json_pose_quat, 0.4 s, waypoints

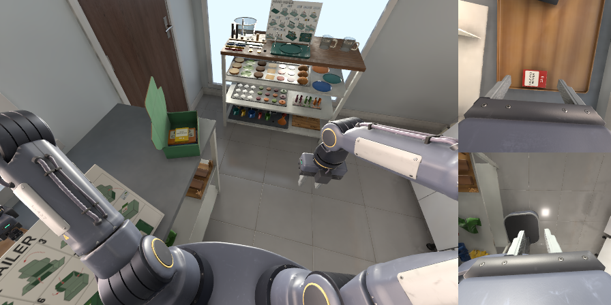R 365 -200 182, 0 0 -100, -1 -100 0, 40. L 88 686 85, -28 3 -96, 12 99 0, 98. Base. Head 8 52. Camera 46 12 705, 61 9 -79, 14 -99 0
{"right": {"position": [0.365, -0.200, 0.182], "rotation": [0.001, 1.000, -0.006, 0.000], "gripper": 0.040}, "left": {"position": [0.088, 0.686, 0.085], "rotation": [0.141, -0.059, -0.988, -0.007], "gripper": 0.098}, "base": [0.000, 0.000, 0.000], "head": [0.141, 0.906]}

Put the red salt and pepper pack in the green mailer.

{"left": {"position": [0.092, 0.687, 0.023], "rotation": [0.137, -0.053, -0.989, -0.007], "gripper": 0.082}, "head": [0.140, 0.905]}
